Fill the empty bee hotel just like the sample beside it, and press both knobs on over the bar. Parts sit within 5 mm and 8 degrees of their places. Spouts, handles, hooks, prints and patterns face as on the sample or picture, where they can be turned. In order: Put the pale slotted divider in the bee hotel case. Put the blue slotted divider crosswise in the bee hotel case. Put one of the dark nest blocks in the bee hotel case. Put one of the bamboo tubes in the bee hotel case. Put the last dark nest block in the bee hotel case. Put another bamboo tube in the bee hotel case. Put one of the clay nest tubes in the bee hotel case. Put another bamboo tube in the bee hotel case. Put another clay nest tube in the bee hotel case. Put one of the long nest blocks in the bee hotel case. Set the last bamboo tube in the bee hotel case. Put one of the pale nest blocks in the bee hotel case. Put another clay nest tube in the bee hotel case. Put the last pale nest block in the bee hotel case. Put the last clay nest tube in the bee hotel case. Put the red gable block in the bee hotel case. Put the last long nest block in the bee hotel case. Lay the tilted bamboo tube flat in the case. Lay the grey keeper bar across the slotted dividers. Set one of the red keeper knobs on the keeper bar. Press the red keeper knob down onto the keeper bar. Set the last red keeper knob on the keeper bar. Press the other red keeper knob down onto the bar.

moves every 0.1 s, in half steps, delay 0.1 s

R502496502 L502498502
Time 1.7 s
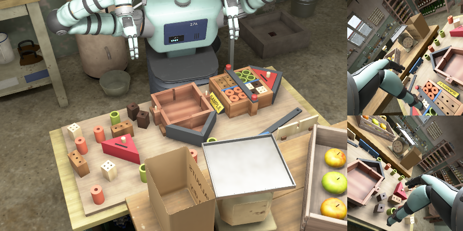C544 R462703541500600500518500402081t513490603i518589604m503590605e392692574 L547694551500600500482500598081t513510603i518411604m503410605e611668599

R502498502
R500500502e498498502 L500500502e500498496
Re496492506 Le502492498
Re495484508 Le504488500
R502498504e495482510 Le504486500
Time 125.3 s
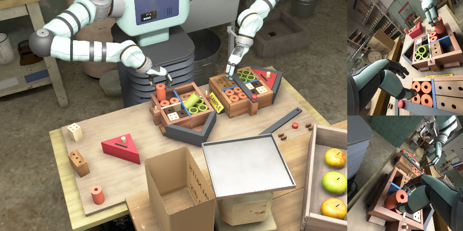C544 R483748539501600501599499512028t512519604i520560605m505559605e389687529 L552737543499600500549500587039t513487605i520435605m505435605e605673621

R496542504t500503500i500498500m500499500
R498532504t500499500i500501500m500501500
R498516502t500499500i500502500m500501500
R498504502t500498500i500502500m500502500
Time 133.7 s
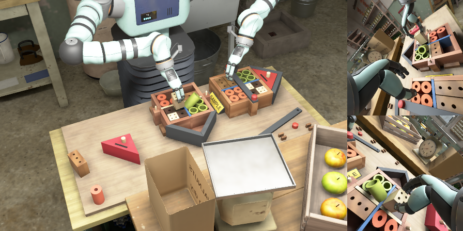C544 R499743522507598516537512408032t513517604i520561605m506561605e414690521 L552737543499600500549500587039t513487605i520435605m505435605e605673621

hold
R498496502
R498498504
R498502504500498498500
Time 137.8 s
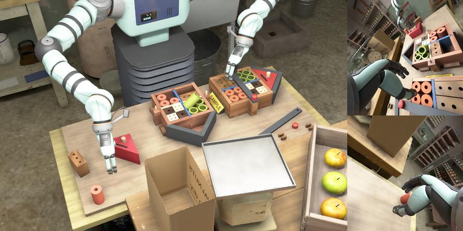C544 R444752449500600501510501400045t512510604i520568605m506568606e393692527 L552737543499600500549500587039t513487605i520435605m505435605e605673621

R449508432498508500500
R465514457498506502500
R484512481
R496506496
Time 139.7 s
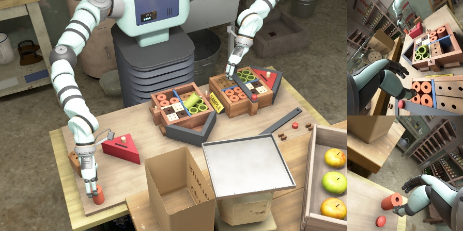C544 R432759433500600500503500400044t512511604i520568605m506568606e404699524 L552737543499600500549500587039t513487605i520435605m505435605e605673621

R500522504i500495500m500494500
R500512504t500505500i500495500m500494500
Rt500504500i500495500m500494500
Rt500504500i500495500m500494500
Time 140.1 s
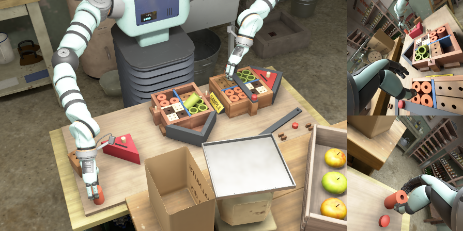C544 R432762433500600500503500400032t513516605i520561605m506560606e405701524 L552737543499600500549500587039t513487605i520435605m505435605e605673621

Rt500499500i500499500m500499500
Rt500504499i500499499m500498499
Rt500509498i500497499m499497498
R500494504t501512498i499495499m499495498
R500480504
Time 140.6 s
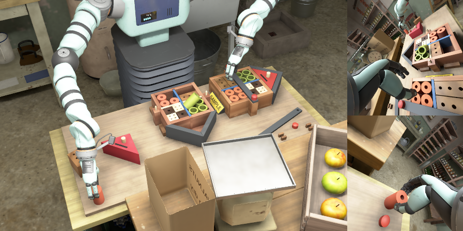C544 R432762433500600500503500400030t513518604i520560605m505559605e405701524 L552737543499600500549500587039t513487605i520435605m505435605e605673621

R502458506t501511498i499495499m500494498
R507430515500496500500
R512410527502490498500t500510498
R524410550502482498500e455448512
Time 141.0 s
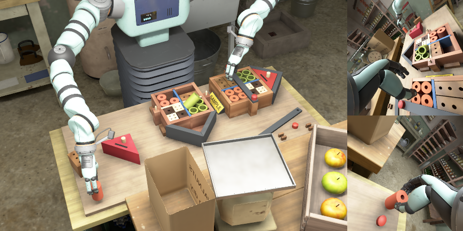C544 R433754434500600500504500400029t513518604i520560605m505559605e401696525 L552737543499600500549500587039t513487605i520435605m505435605e605673621

R536426571504476498500e453452516
R543446584504470498500e452466522
R549466592504464496500e456476523
R552480597504462496500
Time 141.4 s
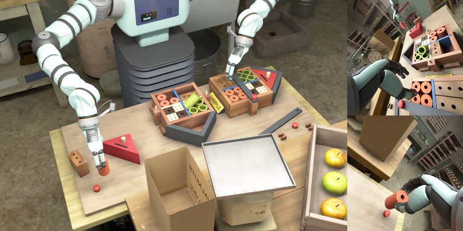C544 R440739448501600501521501402029t513518604i520560605m505559605e389686529 L552737543499600500549500587039t513487605i520435605m505435605e605673621

R552490599506462496500
R552496599506462496500
R552498599504462496500
R554496599504462494500
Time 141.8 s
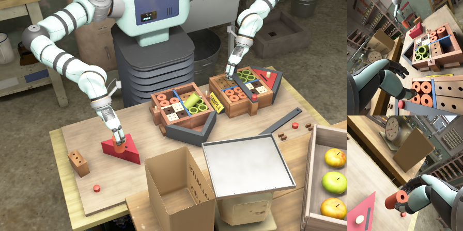C544 R453737471502600505551503414029t513518604i520560605m505559605e381683534 L552737543499600500549500587039t513487605i520435605m505435605e605673621

R552496599506462495500
R552498599504462494500
R554498599504462494500
R554498599504462494500
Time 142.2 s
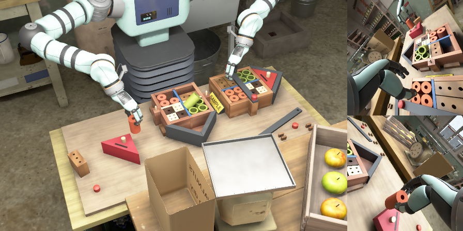C544 R463737490504600507570503429029t513518604i520560605m505559605e379683535 L552737543499600500549500587039t513487605i520435605m505435605e605673621

R554498599504464494500
R554498599504464494500
R554498599504462494500
R552500599503462492500
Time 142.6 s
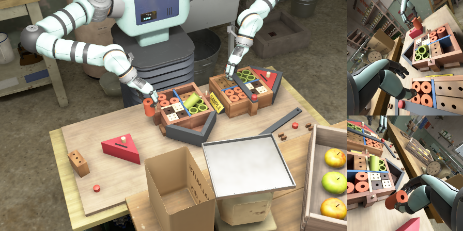C544 R476737513505599511589501454029t513518604i520560605m505559605e382685533 L552737543499600500549500587039t513487605i520435605m505435605e605673621

R552502599503462492500
R550508596505464492500
R547516588505466492500e542528477
R533522563502476494500
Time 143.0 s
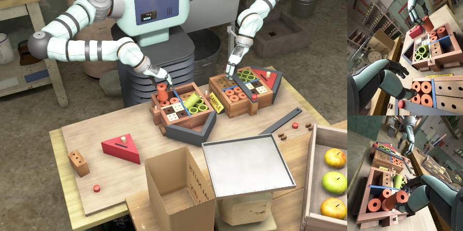C544 R486738532506599514597497477029t513518604i520560605m505559605e387689530 L552737543499600500549500587039t513487605i520435605m505435605e605673621

R517522535500488498500
R507512517500494498500
R502504506
hold
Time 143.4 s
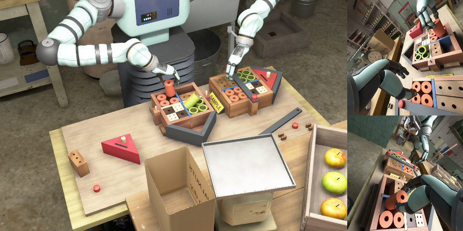C544 R491743541507599516599495489029t513518604i520560605m505559605e392694528 L552737543499600500549500587039t513487605i520435605m505435605e605674621

hold
hold
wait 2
R496498500
hold
